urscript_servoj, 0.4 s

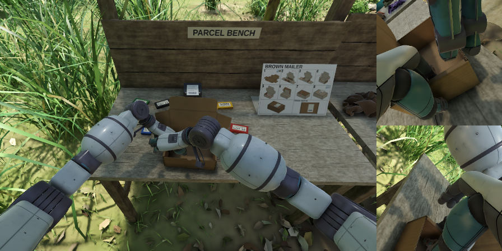R joints 41 29 -54 111 46 -57 -31, 578 80 133, 38 7 -92, 9 99 11, 103, tips 22 -4 153, 30 118 157, 6 120 154. L joints 45 26 -40 75 76 -79 -71, 668 106 30, 0 -1 -100, 9 100 -1, 8, tips 22 -45 153, 30 -73 155, 6 -73 154. Torso joints 564. Base. Head 0 46. Camera 116 1 765, 70 0 -72, 0 -100 0
servoj([0.7240, 0.5011, -0.9483, 1.9313, 0.8084, -0.9910, -0.5483]) # right
rq_move(34) # right
set_thumb([0.022, -0.004, 0.153]) # right
set_index([0.030, 0.118, 0.157]) # right
set_middle([0.006, 0.120, 0.154]) # right
servoj([0.7816, 0.4501, -0.6987, 1.3140, 1.3264, -1.3789, -1.2395]) # left
rq_move(239) # left
set_thumb([0.022, -0.045, 0.153]) # left
set_index([0.030, -0.073, 0.155]) # left
set_middle([0.006, -0.073, 0.154]) # left
set_torso([0.564])
set_base([0.000, 0.000, 0.0000])
set_head([0.0004, 0.7994])

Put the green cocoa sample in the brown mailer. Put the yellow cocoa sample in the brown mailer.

servoj([0.5882, 0.7273, -0.7854, 2.0475, 0.9559, -0.8570, -0.4647]) # right
rq_move(93) # right
set_thumb([0.022, 0.010, 0.153]) # right
set_index([0.030, 0.108, 0.155]) # right
set_middle([0.006, 0.106, 0.154]) # right
servoj([0.7856, 0.4548, -0.6963, 1.3295, 1.3285, -1.3884, -1.2251]) # left
rq_move(218) # left
set_thumb([0.022, -0.037, 0.153]) # left
set_index([0.030, -0.080, 0.154]) # left
set_middle([0.006, -0.080, 0.154]) # left
set_head([-0.0021, 0.7993])
